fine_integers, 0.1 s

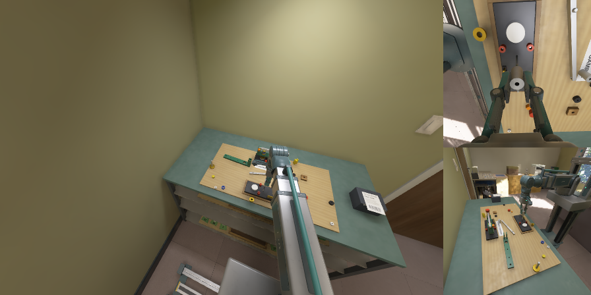R 568 136 134, 0 0 -100, 100 1 0, 19. Base. Camera 32 201 844, 68 27 -69, 37 -93 0
56794,13608,13377,22143,22256,49,1943,0,0,0

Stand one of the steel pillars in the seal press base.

56850,13738,12577,22133,22242,50,0,-1,-22,0
